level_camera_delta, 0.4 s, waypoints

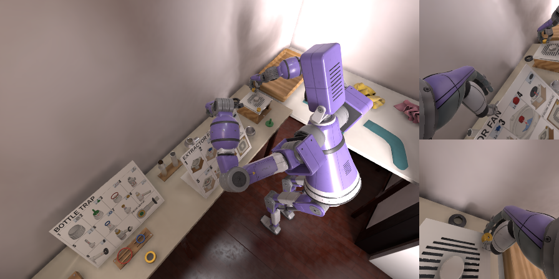R 266 1128 1174, -1 100 0, -53 0 85, 16, tips 15 31 124, 24 61 125, 5 61 125, -10 42 56. L 10 914 757, 0 100 0, 42 0 -91, 33, tips 15 -23 124, 24 -71 126, 7 -71 125, -10 -40 66. Base. Camera 2097, -2 82 57, 100 2 0

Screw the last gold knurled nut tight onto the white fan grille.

R500500501500558499486t504529488i497487495m501487494r500499501 L501499501500500500501t501500500i500500500m499500500r500500500 B500500500
